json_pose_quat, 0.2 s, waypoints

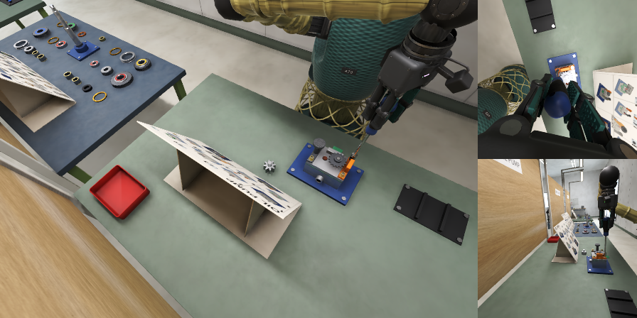R 683 84 283, 0 1 -100, 76 -65 -1, 31. Base. Camera 1113 -22 674, -44 -29 -85, -43 90 -8
{"arm": {"position": [0.683, 0.084, 0.283], "rotation": [0.005, -0.908, -0.419, -0.001], "gripper": 0.031}, "base": [0.000, 0.000, 0.000]}

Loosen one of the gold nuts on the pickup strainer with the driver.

{"arm": {"position": [0.683, 0.083, 0.308], "rotation": [-0.001, -0.924, -0.383, -0.002], "gripper": 0.000}}
